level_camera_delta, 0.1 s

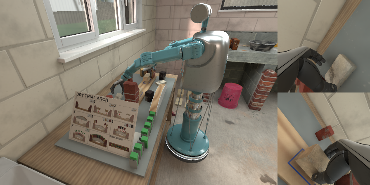R 77 603 1384, 9 97 24, -94 0 33, 50, tips 16 12 125, 21 77 126, 5 77 125. L -202 632 1085, -6 93 -36, 99 0 -17, 70, tips 15 -5 124, 21 -90 126, 4 -90 125. Base. Camera 709, -1 50 86, 100 2 0

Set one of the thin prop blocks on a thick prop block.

R500497500500500500485t499523496i499486498m499491497 L500500500500500500501i500500500m500500500 B500500500
